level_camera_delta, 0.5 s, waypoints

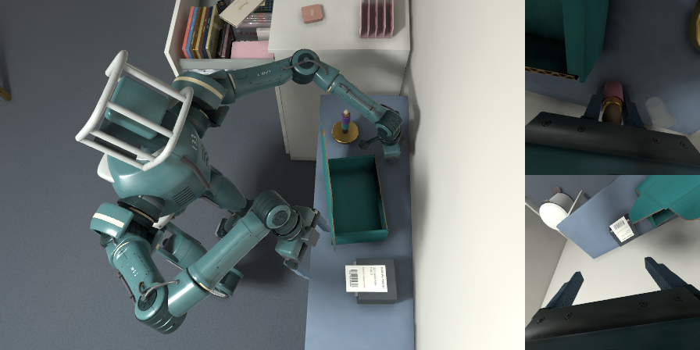R -10 1070 301, 40 90 -18, 40 0 92, 110. L 249 1432 725, 14 99 1, -3 -1 100, 31. Base. Camera 1456, -11 90 42, 99 13 0

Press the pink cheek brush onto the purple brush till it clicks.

L487465508500500500469 B500500500
